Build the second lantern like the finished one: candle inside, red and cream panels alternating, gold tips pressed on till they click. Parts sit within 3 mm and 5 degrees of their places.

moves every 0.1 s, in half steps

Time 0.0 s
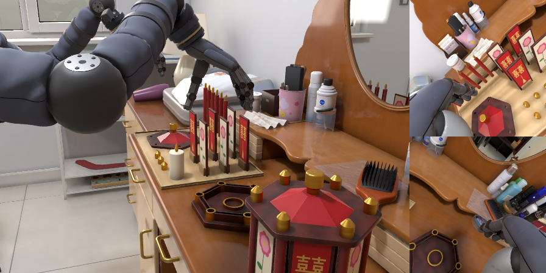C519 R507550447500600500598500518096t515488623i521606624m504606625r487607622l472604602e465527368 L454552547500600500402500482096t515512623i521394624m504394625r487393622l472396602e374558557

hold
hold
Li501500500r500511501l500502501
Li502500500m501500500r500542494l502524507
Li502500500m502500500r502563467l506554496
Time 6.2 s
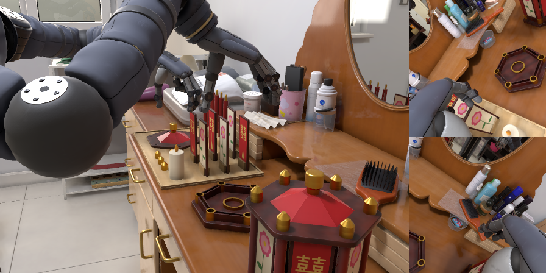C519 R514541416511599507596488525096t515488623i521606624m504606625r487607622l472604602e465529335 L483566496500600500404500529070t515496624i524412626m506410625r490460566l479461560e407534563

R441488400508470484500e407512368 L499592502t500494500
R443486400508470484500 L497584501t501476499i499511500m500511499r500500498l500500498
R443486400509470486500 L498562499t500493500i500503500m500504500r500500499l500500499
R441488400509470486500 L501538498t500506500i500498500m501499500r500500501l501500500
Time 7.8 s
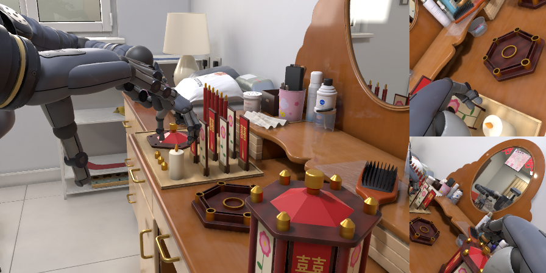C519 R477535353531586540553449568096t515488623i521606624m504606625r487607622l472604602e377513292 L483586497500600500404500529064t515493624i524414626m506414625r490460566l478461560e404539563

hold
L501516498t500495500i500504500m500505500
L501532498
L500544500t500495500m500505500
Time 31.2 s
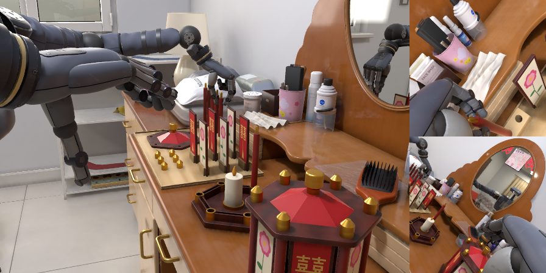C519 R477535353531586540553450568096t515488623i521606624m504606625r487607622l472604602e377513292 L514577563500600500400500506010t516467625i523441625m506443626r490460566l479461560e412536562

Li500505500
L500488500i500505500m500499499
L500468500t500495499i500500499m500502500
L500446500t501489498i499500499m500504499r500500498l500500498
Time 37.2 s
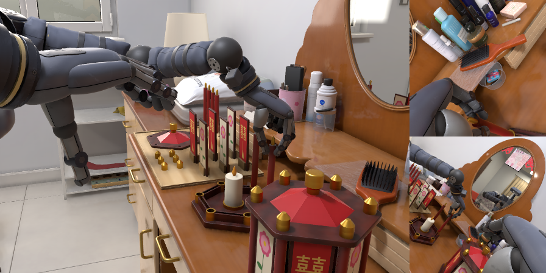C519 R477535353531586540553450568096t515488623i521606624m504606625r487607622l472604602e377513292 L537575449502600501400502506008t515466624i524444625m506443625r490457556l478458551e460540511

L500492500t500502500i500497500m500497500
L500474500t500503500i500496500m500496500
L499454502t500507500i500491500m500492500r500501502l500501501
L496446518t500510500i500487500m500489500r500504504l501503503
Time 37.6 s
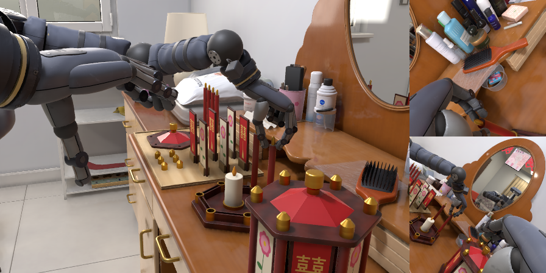C519 R477535353531586540553450568096t515488623i521606624m504606625r487607622l472604602e377513292 L537570450501600501400501506017t515470625i524439625m506437625r490457556l478458551e460537511

L492448540m500491500r500501505l500501504
L485468571r500501503l500501503e478484560
L480486597r500499504
L477498609l500500503
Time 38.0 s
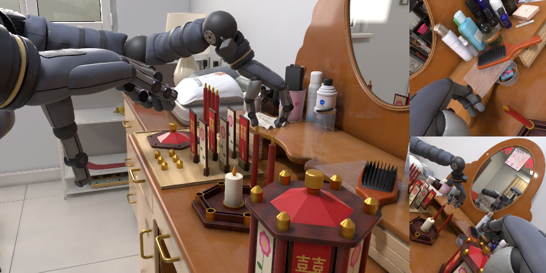C519 R477535353531586540553450568096t515488623i521606624m504606625r487607622l472604602e377513292 L535562460502600501400502506034t515478624i524429625m506429625r490459561l478460555e456534523

L476502608r500499503
L476500606r500500502l500499503
L476500606l501500502
L478500607499500502500r500501501e444492565
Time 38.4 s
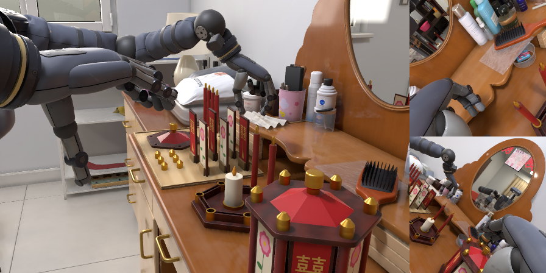C519 R477535353531586540553450568096t515488623i521606624m504606625r487607622l472604602e377513292 L530562486502600501400502506035t515478624i524429625m506428625r490459565l478460559e445536539

L476502608r500501501
L477500609r500501501l500501501
L476500606
L476500606
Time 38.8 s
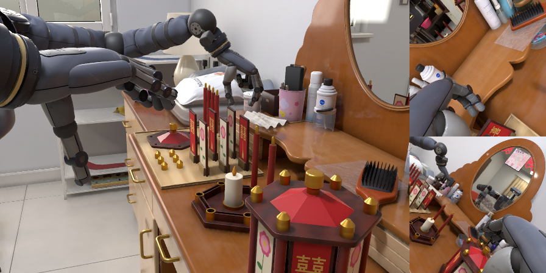C519 R477535353531586540553450568096t515488623i521606624m504606625r487607622l472604602e377513292 L525563510501600500400501506035t515478624i524429625m506428625r490460566l478461560e432534551

L476500606
L478502607
L478502607499500502500
L478500607
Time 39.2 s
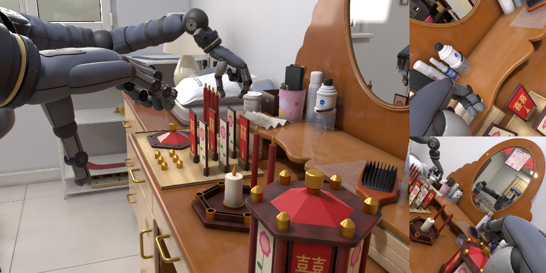C519 R477535353531586540553450568096t515488623i521606624m504606625r487607622l472604602e377513292 L520563530501600500400501506035t515478624i524429625m506428625r490460566l478461560e421533558

L476500606e458482523
L476500606
L476500606
L477502604
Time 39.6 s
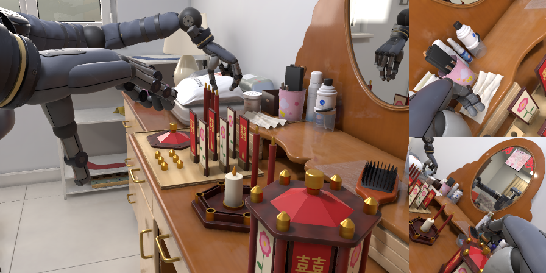C519 R477535353531586540553450568096t515488623i521606624m504606625r487607622l472604602e377513292 L515563553500600500400500506035t515478624i524429625m506428625r490460566l478461560e413530562

L479506599
L484512573
L491518543
L497514520
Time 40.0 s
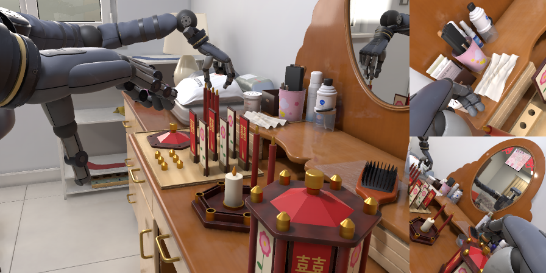C519 R477535353531586540553450568096t515488623i521606624m504606625r487607622l472604602e377513292 L511565572500600500400500506035t515478624i524429625m506428625r490460566l478461560e410530563

hold
hold
hold
hold
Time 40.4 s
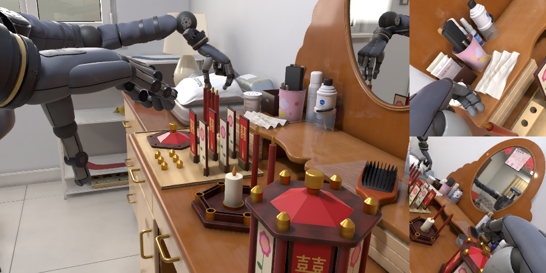C519 R477535353531586540553450568096t515488623i521606624m504606625r487607622l472604602e377513292 L511566573500600500400500506035t515478624i524429625m506428625r490460566l478461560e410530563

L500520500t500495500i500503500m500504500
L500542500m500505500
L500552500t500495500i500504501m500505500
L500544500t500495500i500504501m500505500
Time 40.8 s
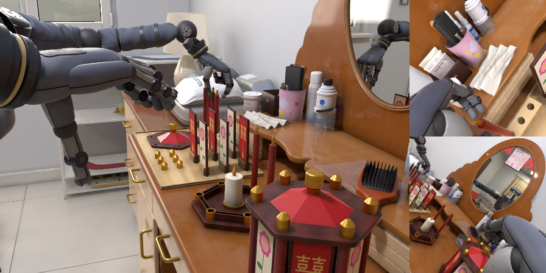C519 R477535353531586540553450568096t515488623i521606624m504606625r487607622l472604602e377513292 L511574573500600500400500506025t515473624i524432626m506434625r490460566l478461560e410532563

L498526499t500496500i500505500m500505500
Lt500495500i500507500m500505500
Lt500496500i500506500m500505500
Lt500495500i500506500m500505500
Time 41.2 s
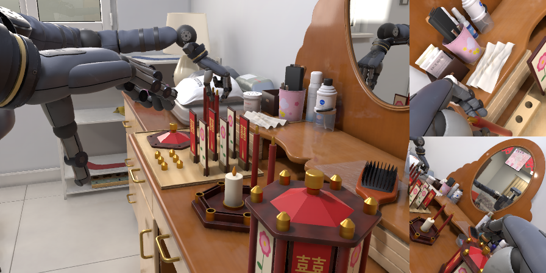C519 R477535353531586540553450568096t515488623i521606624m504606625r487607622l472604602e377513292 L511576572500600500400500506013t515468625i524440626m506440625r490460566l478461560e409533563

Lt500495500i500507500m500505500
Lt499495500i500507500m500505500
L500500500t499500499m500500499
L500498500t500494498i499502498m500503498l501500499
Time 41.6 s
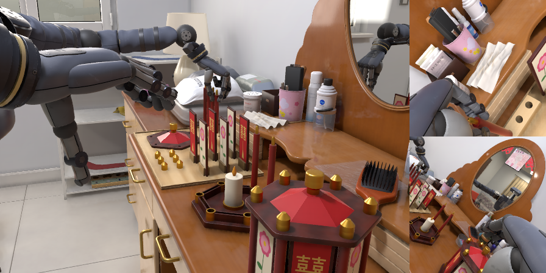C519 R477535353531586540553450568096t515488623i521606624m504606625r487607622l472604602e377513292 L511576572500600500400500506009t515467625i524445626m507442626r490460566l478461560e409533563

L500480500t501489497i499503498m500505498r500500498l501499498
L500458500t502487496i499503498m499505498r500500497l501500497
L501438498t501490497i499503499r500500497l501500497
L500426494r500500497
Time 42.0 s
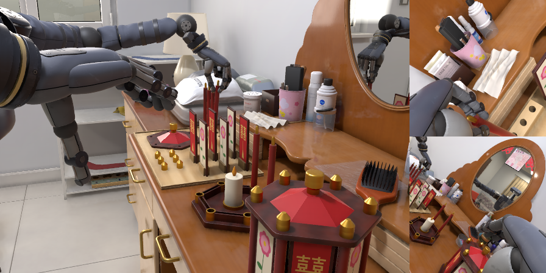C519 R477535353531586540553450568096t515488623i521606624m504606625r487607622l472604602e377513292 L511566572500600500400500506006t516464624i524444626m506442626r490460563l479461557e410531563

L501414481i499504499r500500497l500500497e513472500
L500406466i499505498r500500497
L500408447r500500497l500500498
L500418430r500499497l500499498
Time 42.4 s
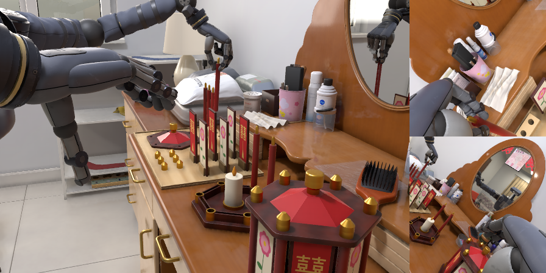C519 R477535353531586540553450568096t515488623i521606624m504606625r487607622l472604602e377513292 L511547564501600500400501506006t516465624i524445625m506442625r491460559l479461554e412526563

L500434417
L501450409t501490497m500506498l500499498
L500462400t501489496i498505498m500507497r499499499
L500470396r499499499l500499499
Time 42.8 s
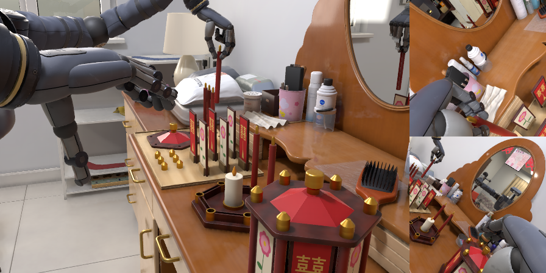C519 R477535353531586540553450568096t515488623i521606624m504606625r487607622l472604602e377513292 L511538546501600500400500506006t516464624i524444625m506442626r490459557l479460552e416524561

L500480394e530490488
L501488392r500499499l500499499
L501494392
L501498392
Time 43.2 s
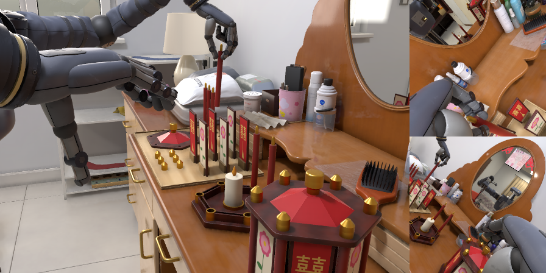C519 R477535353531586540553450568096t515488623i521606624m504606625r487607622l472604602e377513292 L511535520500600500400500506006t516465624i523444625m506443625r490458556l478458551e424523558

L503502393501500498500
L501508392
L500516394
L500526396
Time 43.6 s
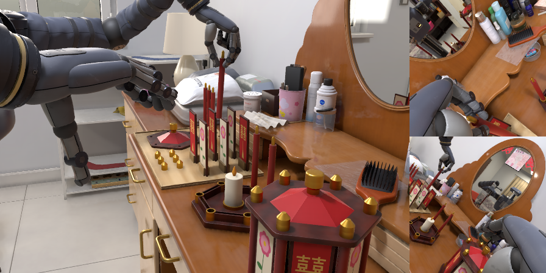C519 R477535353531586540553450568096t515488623i521606624m504606625r487607622l472604602e377513292 L512537497501600501400501506006t516465624i523444625m506443625r490458556l478458551e434524551

L500538400e543508464
L500550406t500489497r500499500e539512463
L502564420
L501580434
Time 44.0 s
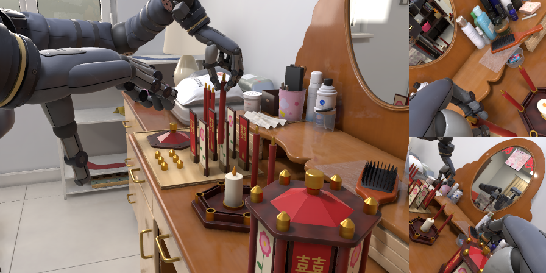C519 R477535353531586540553450568096t515488623i521606624m504606625r487607622l472604602e377512292 L512547480501600501400501506006t516465624i523444625m506443625r490457556l478458551e443527543

L500592453
L499590472
L498572487
L499548496501502498500
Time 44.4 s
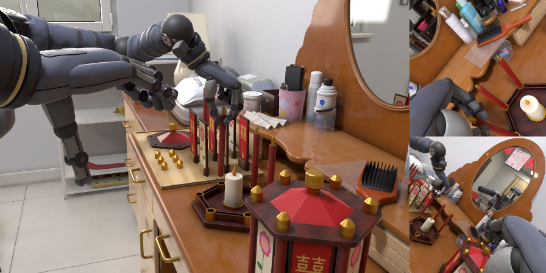C519 R477535353531586540553450568096t515488623i521606624m504606625r487607622l472604602e377513292 L512566472501600501400501506006t516465624i523444625m506443625r490457556l478458551e444536540

L500524500
hold
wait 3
L502500501t499489497
L504504501
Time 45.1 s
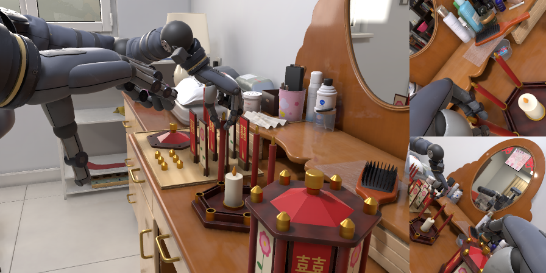C519 R477535353531586540553450568096t515488623i521606624m504606625r487607622l472604602e377513292 L512568473502600501400502507006t515465624i523444625m506443625r490457556l478458551e443538540

L503508499
L500510500
L500510500
L500512500
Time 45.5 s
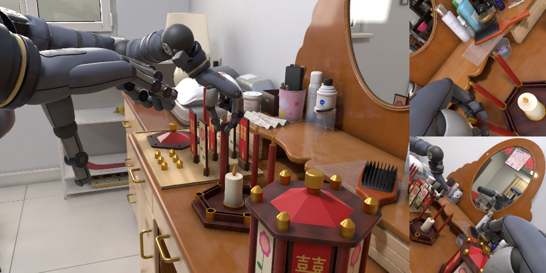C519 R477535353531586540553450568096t515488623i521606624m504606625r487607622l472604602e377513292 L512570473502600501400502507006t515465625i523444625m506442625r490457556l478458551e443539540

hold
hold
hold
L499496502
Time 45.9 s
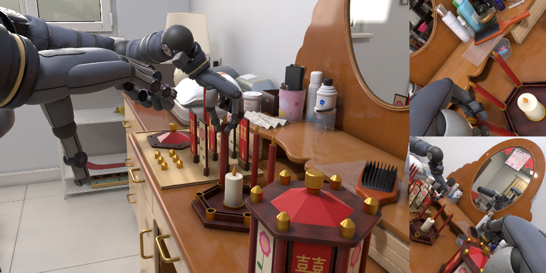C519 R477535353531586540553450568096t515488623i521606624m504606625r487607622l472604602e377513292 L512570472502600501400502507006t515465625i523445625m506443625r490457556l478458551e443539540

L499484502
L500484500
hold
hold
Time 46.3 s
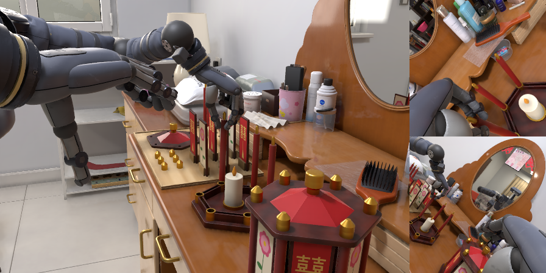C519 R477535353531586540553450568096t515488623i521606624m504606625r487607622l472604602e377513292 L512568472502600501400502507006t515465625i523445625m506443625r490457556l478458551e443538540

hold
L499508502t500488496i500504499
L497514501
L497516501
L500514500
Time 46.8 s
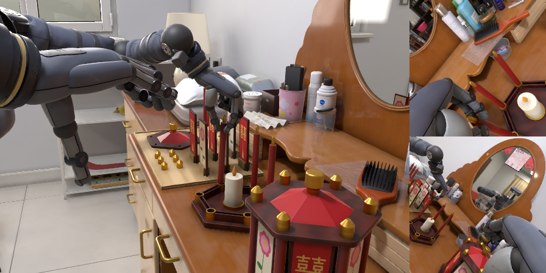C519 R477535353531586540553450568096t515488623i521606624m504606625r487607622l472604602e377513292 L512570473502600501400502507006t515464624i524445625m506442625r490457556l478458551e443539540

hold
hold
L499508502
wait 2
L499502502
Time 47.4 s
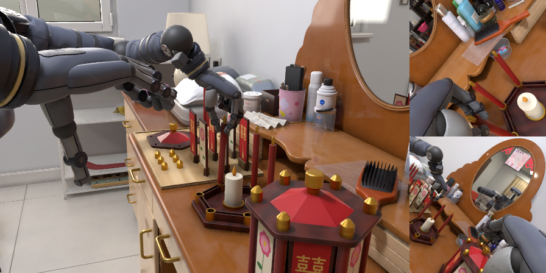C519 R477535353531586540553450568096t515488623i521606624m504606625r487607622l472604602e377513292 L512570473502600501400502507005t515464624i524445625m506442625r490457556l478458551e443539540

L500496500
L500496500
L500496500
hold
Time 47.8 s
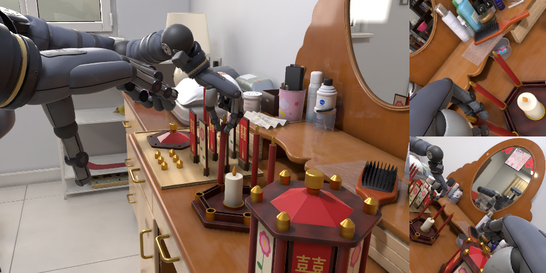C519 R477535353531586540553450568096t515488623i521606624m504606625r487607622l472604602e377513292 L512570473502600501400502507006t515464624i524444625m506442626r490457556l478458551e443539540

hold
L502498501
L506498500
L504500499
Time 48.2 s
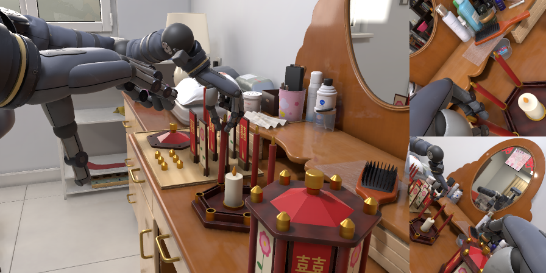C519 R477535353531586540553450568096t515488623i521606624m504606625r487607622l472604602e377513292 L513569473502600501400502507006t515464624i524444625m506442626r490457556l478458551e443539540

L502504501e502494501
L500510500
L500510500
L500508500t500490496i498505498m500508496
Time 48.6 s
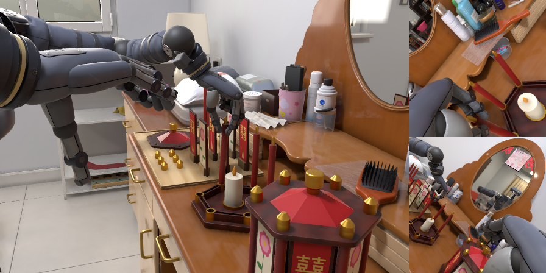C519 R477535353531586540553450568096t515488623i521606624m504606625r487607622l472604602e377513292 L513571473502600501400502507006t515464624i524444625m506442626r490457556l478458551e443539540

hold
hold
hold
L496508501501500498500
L494516500499500496500
